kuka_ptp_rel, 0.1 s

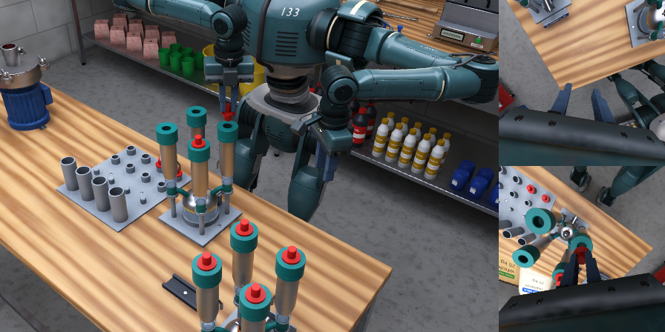R joints 105 9 -90 102 -75 89 50, 348 45 358, 0 0 -100, -69 73 0, 14. L joints 109 77 -104 124 -84 91 -171, 357 322 306, 0 0 -100, -62 -79 0, 38. Torso joints 473. Base. Camera 1140 658 949, -65 -45 -61, -59 81 4

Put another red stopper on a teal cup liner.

R: PTP_REL {A1 -0.26, A2 0.04, A3 -0.24, A4 0.21, A5 -0.32, A6 -0.26, A7 0.11}
R: GRIP(0.0)
